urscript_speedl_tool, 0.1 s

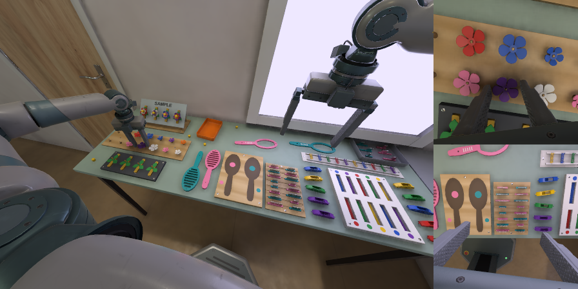R 269 296 306, 0 100 0, 93 0 -36, 128. L -402 567 521, 0 100 0, 100 0 9, 52. Base. Camera 592, 0 74 67, 100 0 0

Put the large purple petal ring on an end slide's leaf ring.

speedl(in_tool([0.000, 0.000, 0.000, 0.00, 0.00, 0.00]), a=5) # right
rq_move(0) # right
speedl(in_tool([0.003, -0.002, 0.004, 0.00, 0.00, 0.00]), a=5) # left
rq_move(171) # left
set_base([0.000, 0.000, 0.00])
